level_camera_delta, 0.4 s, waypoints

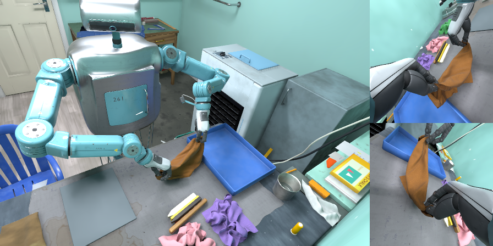R -33 740 534, 1 100 0, 100 -1 3, 0, tips 14 46 122, 23 53 125, 4 52 124. L 123 657 689, -1 100 4, -21 -4 98, 0, tips 13 -42 124, 22 -51 126, 4 -54 124. Base. Camera 814, 6 64 77, 100 -9 0

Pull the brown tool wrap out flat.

R498494499500506500500t504516492i496484493m500495497 L502498497499500499500t506474487i496521490m501504497 B500500500
